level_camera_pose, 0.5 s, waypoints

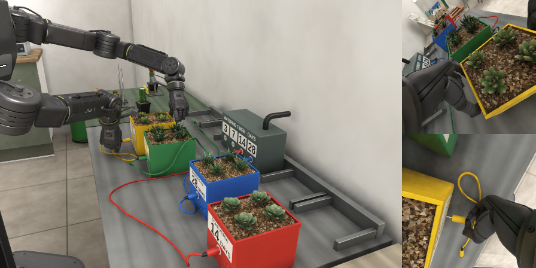R -282 447 997, -1 51 86, -13 85 -51, 0, tips 13 31 90, 16 44 91, 6 38 52, -8 36 47, -18 35 43. L -96 397 1062, -12 99 7, -36 -11 93, 45, tips 12 0 101, 13 -78 102, 5 -36 63, -8 -34 55, -18 -33 50. Base. Camera 1300, 0 38 92, 100 -1 0
R430612499499551586487585449000t500500500i500500500m500500500r500500500l500500500 L476599516488599507464489593045t500500500i500500500m500500500r500500500l500500500 B500500500

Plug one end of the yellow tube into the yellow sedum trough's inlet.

R432612500499551586487585449000t506526479i506476478r499499501l501499501 L476599515488599507464489593044l500500499
